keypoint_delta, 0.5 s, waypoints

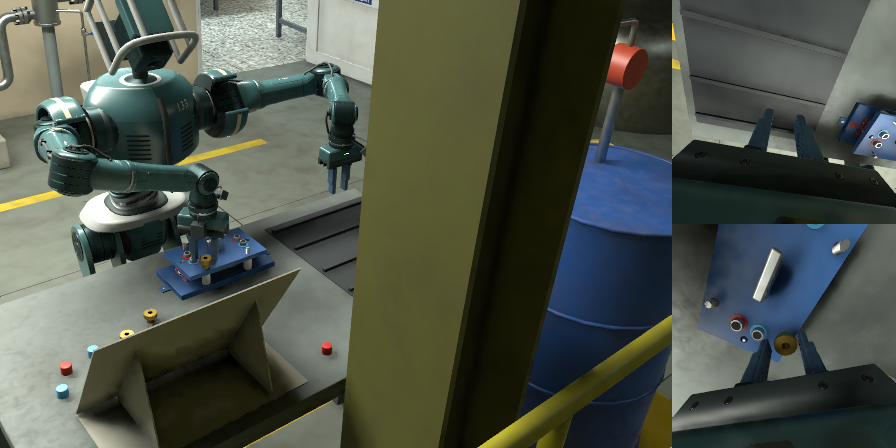R -260 955 1458, 0 100 -1, 99 0 -16, 38. L 57 872 1704, -1 100 0, -78 0 -63, 30. Base. Camera 1041, 3 50 87, 100 -6 0

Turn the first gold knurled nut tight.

R501500501525499439473500556 L500500500 B500500500
